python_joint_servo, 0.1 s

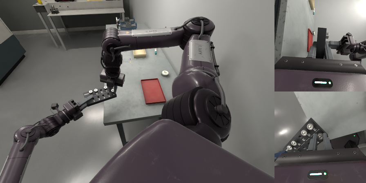R joints 119 73 -119 115 -76 2 15, 453 -332 164, 17 5 -98, -89 -43 -17, 16. L joints 46 2 -52 56 -50 27 -80, 516 -226 146, -8 -100 -6, -17 -4 98, 20. Torso joints 773. Camera 102 -67 631, 38 -54 -75, -82 -58 0
right.servo_j([2.079, 1.273, -2.083, 2.012, -1.327, 0.038, 0.267])
right.gripper.move(0.016)
left.servo_j([0.801, 0.038, -0.910, 0.981, -0.875, 0.469, -1.389])
left.gripper.move(0.020)
torso.move(0.773)

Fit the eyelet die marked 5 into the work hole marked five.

right.servo_j([2.064, 1.267, -2.086, 2.009, -1.312, 0.028, 0.270])
right.gripper.move(0.000)
left.servo_j([0.796, 0.037, -0.906, 0.979, -0.873, 0.485, -1.392])
left.gripper.move(0.000)
